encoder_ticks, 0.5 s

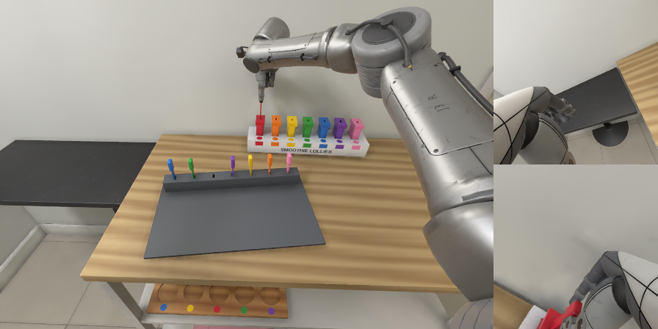R joints 100 46 -109 58 90 -53 63, 884 -328 1006, -1 5 -100, 91 -41 -3, 8, tips 15 31 134, 17 63 135, 7 48 68, -11 46 60. L joints 61 89 -31 129 82 -85 57, 561 354 1127, 0 0 -100, -100 0 0, 104, tips 9 10 133, 25 -112 135, 7 -113 135, -11 -113 131. Torso joints 640. Base. Head -18 39. Camera 137 -26 1349, 73 -24 -63, -31 -95 0
3187,2572,810,2707,3072,1449,2762,8,15,31,134,17,63,135,7,48,68,-11,46,60,2740,3061,1695,3515,2977,1082,2695,104,9,10,133,25,-112,135,7,-113,135,-11,-113,131,640,0,0,2048,1840,2493

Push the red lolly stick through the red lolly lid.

3151,2562,777,2724,3044,1505,2812,0,18,59,123,22,36,123,7,48,68,-11,45,61,2741,3061,1696,3514,2979,1081,2695,104,9,10,133,25,-112,135,7,-113,135,-11,-113,131,639,0,0,2048,1842,2494
